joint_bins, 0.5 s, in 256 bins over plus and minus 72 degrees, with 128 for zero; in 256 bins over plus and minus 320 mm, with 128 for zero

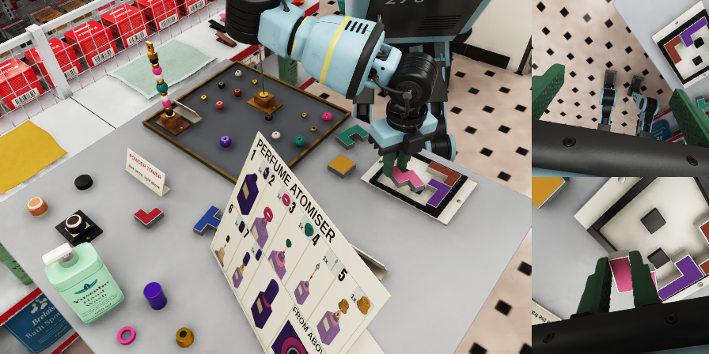R joints 127 28 -104 97 91 -78 45, 524 -114 59, 0 -1 -100, -40 92 0, 20. L joints 140 33 -83 99 -74 103 -111, 501 143 282, 1 0 -100, 1 -100 0, 110. Torso joints 302. Base. Camera 1149 -288 710, -68 -9 -73, -5 100 -7

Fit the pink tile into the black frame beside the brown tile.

125 119 128 130 125 130 95 1 128 128 128 128 128 128 128 255 128 128 128 128
